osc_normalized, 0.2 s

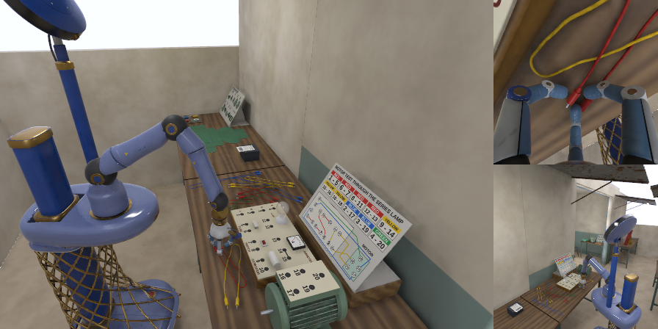R 509 -22 8, 0 0 -100, -86 -51 0, 28, tips 0 -22 133, 19 11 132, -19 11 132. Base. Camera 639 -907 909, -2 88 -48, 100 3 1

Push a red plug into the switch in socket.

[-0.009, -0.015, -0.048, 0.000, 0.000, 0.000, 0.61, 0.000, 0.000, 0.000, 0.000, 0.000, 0.000, 0.000, 0.000, 0.000, 0.000, 0.000, 0.000]
